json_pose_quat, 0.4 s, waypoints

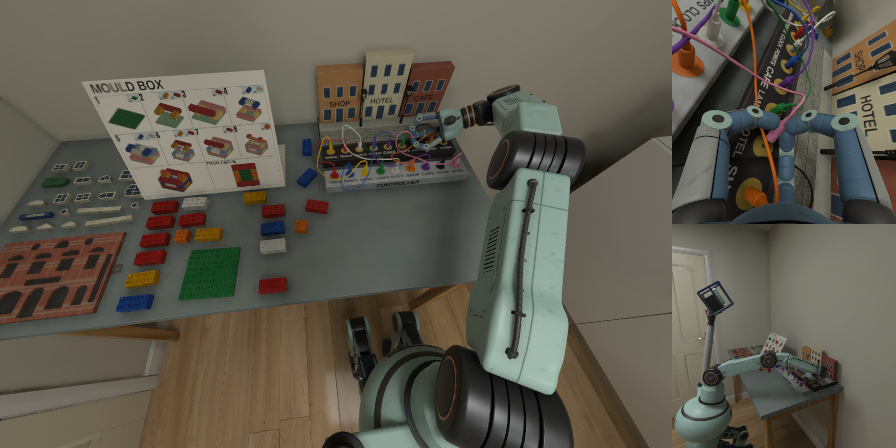R 625 -113 59, 18 85 -50, 97 -7 24, 6, tips 0 -14 132, 6 6 130, -6 7 130. Base. Camera 51 202 553, 49 -6 -87, -12 -99 0
{"arm": {"position": [0.625, -0.113, 0.059], "rotation": [0.259, -0.591, -0.632, -0.428], "gripper": 0.006, "thumb": [0.000, -0.014, 0.132], "index": [0.006, 0.006, 0.130], "middle": [-0.006, 0.007, 0.130]}, "base": [0.000, 0.000, 0.000]}

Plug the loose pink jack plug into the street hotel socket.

{"arm": {"position": [0.626, -0.113, 0.054], "gripper": 0.000, "thumb": [0.000, -0.001, 0.125], "index": [-0.004, -0.002, 0.121], "middle": [0.004, -0.002, 0.120]}}
